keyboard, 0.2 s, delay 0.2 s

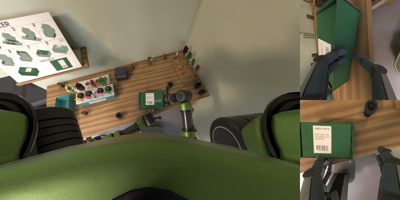R 120 742 292, -2 94 33, 99 -3 15, 126, tips 0 -75 146, 12 74 147, -12 73 147. L 19 867 233, 10 67 73, 6 73 -68, 15, tips 0 17 146, 12 -16 147, -12 -15 146. Base. Head 0 69. Camera 910, 0 93 36, 100 0 0

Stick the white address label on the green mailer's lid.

R> d13 r1 w3 i1 L> w2
